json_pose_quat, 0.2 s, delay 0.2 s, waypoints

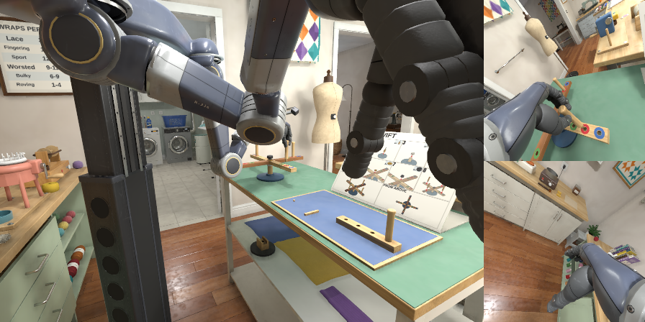R 468 -394 332, 2 1 -100, 41 -91 0, 96, tips 15 -12 123, 21 106 124, 4 106 125, -13 107 122, -28 104 102. L 315 567 208, 12 19 -97, -22 -95 -21, 8, tips 14 -35 123, 24 -57 125, 6 -58 125, -10 -43 56, -22 -42 51. Base. Camera 409 -523 375, -27 94 -22, 96 27 -4
{"right": {"position": [0.468, -0.394, 0.332], "rotation": [0.004, -0.978, -0.209, -0.009], "gripper": 0.096, "thumb": [0.015, -0.012, 0.123], "index": [0.021, 0.106, 0.124], "middle": [0.004, 0.106, 0.125], "ring": [-0.013, 0.107, 0.122], "little": [-0.028, 0.104, 0.102]}, "left": {"position": [0.315, 0.567, 0.208], "rotation": [0.102, -0.987, 0.116, -0.048], "gripper": 0.008, "thumb": [0.014, -0.035, 0.123], "index": [0.024, -0.057, 0.125], "middle": [0.006, -0.058, 0.125], "ring": [-0.010, -0.043, 0.056], "little": [-0.022, -0.042, 0.051]}, "base": [0.000, 0.000, 0.000]}

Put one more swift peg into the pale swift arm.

{"right": {"position": [0.468, -0.395, 0.332], "rotation": [0.004, -0.978, -0.209, -0.010]}, "left": {"position": [0.314, 0.564, 0.195], "rotation": [0.120, -0.985, 0.117, -0.049], "gripper": 0.000, "thumb": [0.015, -0.049, 0.118], "index": [0.023, -0.053, 0.124], "middle": [0.006, -0.052, 0.122], "ring": [-0.010, -0.044, 0.056], "little": [-0.021, -0.041, 0.051]}, "base": [0.000, 0.000, -0.001]}
